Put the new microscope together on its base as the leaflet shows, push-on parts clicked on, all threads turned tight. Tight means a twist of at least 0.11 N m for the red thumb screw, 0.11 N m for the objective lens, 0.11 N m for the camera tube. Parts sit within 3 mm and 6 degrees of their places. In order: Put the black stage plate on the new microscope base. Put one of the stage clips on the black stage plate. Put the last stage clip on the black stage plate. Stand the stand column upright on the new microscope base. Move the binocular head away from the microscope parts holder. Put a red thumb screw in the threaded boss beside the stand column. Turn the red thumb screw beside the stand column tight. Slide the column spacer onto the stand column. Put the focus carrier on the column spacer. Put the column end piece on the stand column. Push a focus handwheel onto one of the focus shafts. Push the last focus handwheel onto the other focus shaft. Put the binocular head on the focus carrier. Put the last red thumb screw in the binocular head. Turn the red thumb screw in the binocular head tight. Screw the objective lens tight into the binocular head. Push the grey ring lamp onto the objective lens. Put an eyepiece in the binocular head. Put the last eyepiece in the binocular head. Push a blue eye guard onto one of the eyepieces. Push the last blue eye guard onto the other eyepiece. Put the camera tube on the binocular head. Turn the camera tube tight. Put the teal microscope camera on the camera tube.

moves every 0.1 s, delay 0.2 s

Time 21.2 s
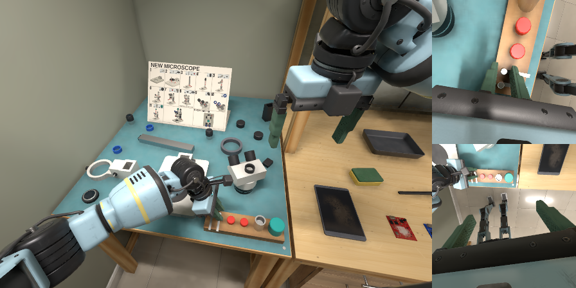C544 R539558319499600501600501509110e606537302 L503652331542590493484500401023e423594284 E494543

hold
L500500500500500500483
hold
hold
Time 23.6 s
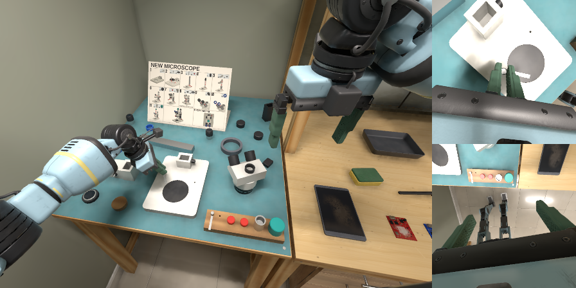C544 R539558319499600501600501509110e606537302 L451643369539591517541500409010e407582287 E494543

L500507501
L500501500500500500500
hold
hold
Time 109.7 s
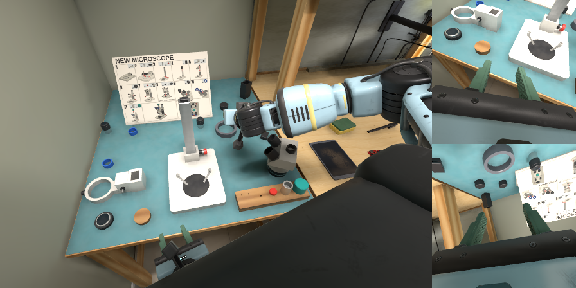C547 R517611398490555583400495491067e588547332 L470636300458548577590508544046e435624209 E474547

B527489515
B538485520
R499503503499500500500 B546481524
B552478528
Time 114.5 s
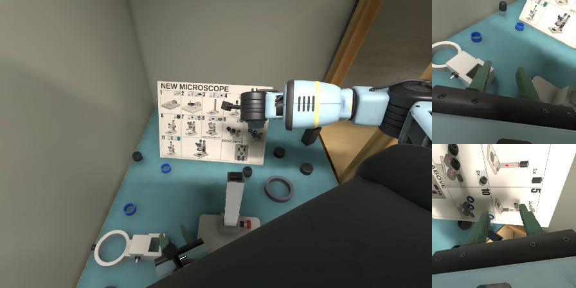C547 R536608396524564573498425567054e593556329 L470636300458548577590508544046e435624209 E474547

R508498500503514510500e501499500
R508498500503515510500
R509497500503515510500
R509498500504515510500
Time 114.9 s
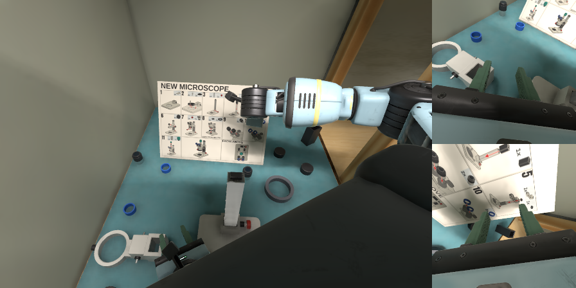C547 R540606396529566570525425561054e593556329 L470636300458549577590508544046e435624209 E474547

R510499500504515510500
R510499500504515510500
R510498500504515510500
R510499500504515510500
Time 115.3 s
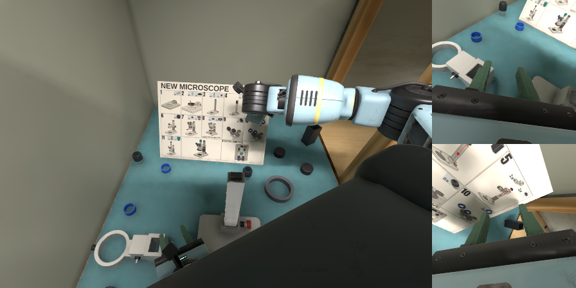C547 R544606396535567566549427548054e594557328 L470636300458548577590508544046e435624209 E474547

R511499501505515509500
R512500501505516509500
R513501501505516509500
R513501501505515509500e503499498
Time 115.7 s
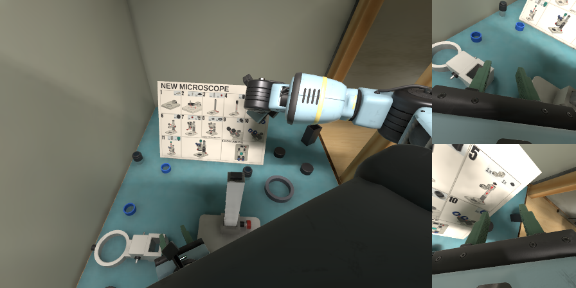C547 R549605396540567562568433529054e595559327 L470636300458548577590508544046e435624209 E474547

R514501501505515508500
R516502501505515508500
R519505501505515508500
R523506503506514508500
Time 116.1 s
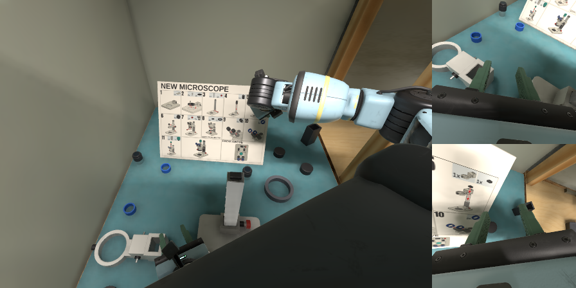C547 R555607397545568558581441506054e596559327 L470636300458549577590508544046e435624209 E474547

R527510504505514507500
R535516506503511505500
R541522507502507503500
R543525508502507503500
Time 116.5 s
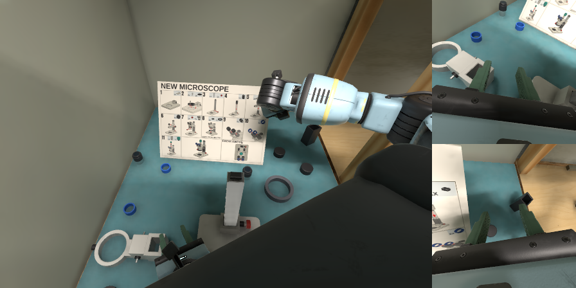C547 R570612399549569553586451485054e601561324 L470636300458549577590508544046e435624209 E474547

R539525509503508504500
R530520509505511504500e504502497
R521515507506513505500
R515510506507514506500
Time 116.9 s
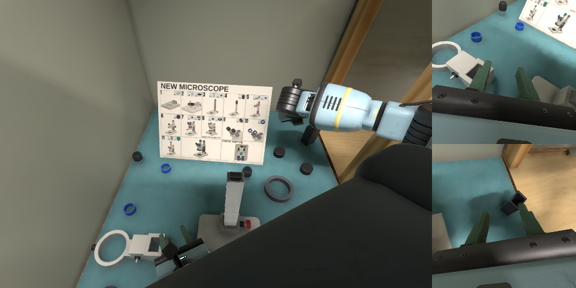C547 R584621402552569550585456472054e605562320 L470636300458549577590508544046e435624209 E474547

R512509504507515506500
R509507504508515506500
R507506504508516506500
R506505503508516505500
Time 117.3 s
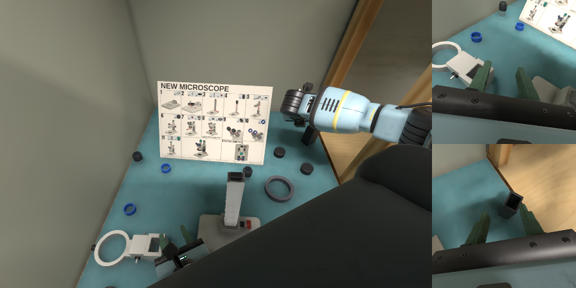C547 R590625404557569545579470446054e603564321 L470636300458548577590508544046e435624209 E474547

R505504503509515505500
R505503503509515505500
R503504503509515505500
R502503503509516504500
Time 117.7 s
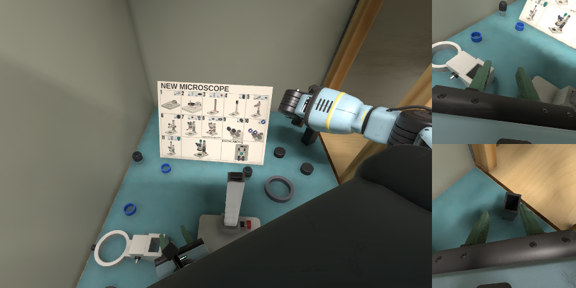C547 R592627405561568540567482428054e600567322 L470636300458548577590508544046e435624209 E474547

R502502503509515504500
R502502502508513504500
R502502501506510503500
R502501501504506501500
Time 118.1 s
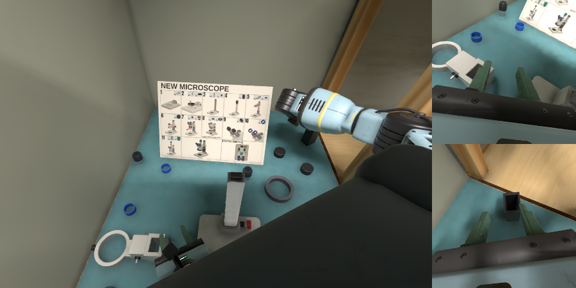C547 R593628407565567535550497414054e595570324 L470636300458548577590508544046e435624209 E474547

hold
R500500500500500500500
hold
R499500499
R496500491
R495502484499501500500e509495496
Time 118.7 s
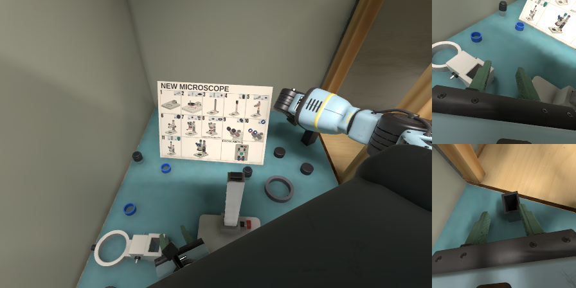C547 R594628407566567534545500411054e594571324 L470636300458548577590508544046e435624209 E474547

R501509489e505498497
R509516498
R512520504
R512518506
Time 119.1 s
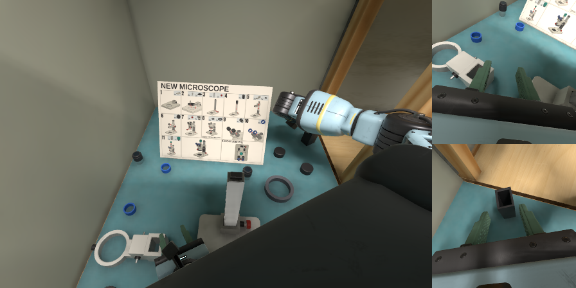C547 R593631403567567533545500411054e596571323 L470636300458548577590508544046e435624209 E474547

R512518506
R511518506
R511517506
R509514505
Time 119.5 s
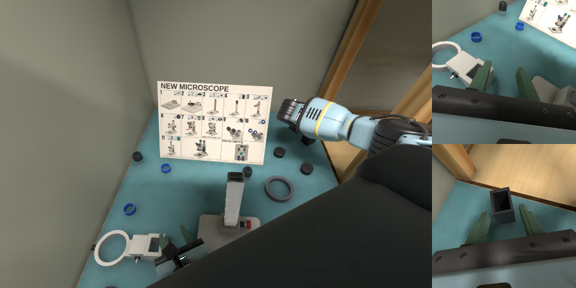C547 R599639405567567533545499410054e593574323 L470636300458548577590508544046e435624209 E474547

R505508503
hold
hold
hold
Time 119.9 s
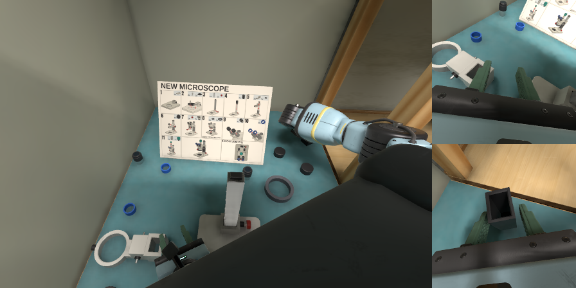C547 R602644407567567533545499410054e591576323 L470636300458548577590508544046e435624209 E474547

R500500500500500500474
hold
hold
hold
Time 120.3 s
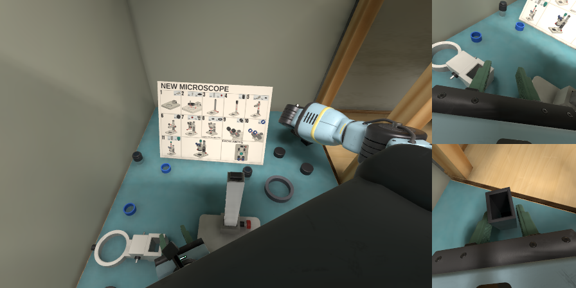C547 R602644407567567533545499411037e591576323 L470636300458548577590508544046e435624209 E474547

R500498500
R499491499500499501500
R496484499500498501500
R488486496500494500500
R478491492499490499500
